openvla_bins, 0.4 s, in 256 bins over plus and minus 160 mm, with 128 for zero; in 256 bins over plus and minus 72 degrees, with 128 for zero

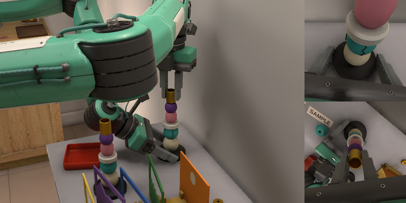R 47 -19 982, 2 90 44, 91 16 -37, 23. L 47 126 1052, 83 46 33, 11 44 -89, 76. Camera 590, -2 -90 -44

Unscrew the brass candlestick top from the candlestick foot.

128 128 128 128 140 134 79 128 128 128 128 128 128 153
